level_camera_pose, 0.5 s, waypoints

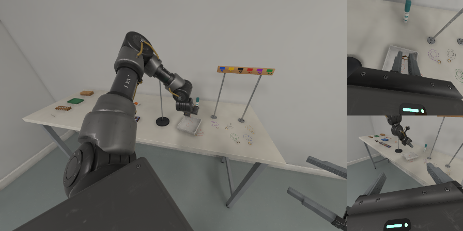R 349 313 155, -53 22 82, 78 -26 57, 110. L 117 428 637, 31 66 69, 91 1 -42, 16. Camera 547, 0 59 81, 100 0 0
R587578289447522582578474557110 L529607409531566569591501458016

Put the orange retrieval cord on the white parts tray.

L527629405530568567591500459000
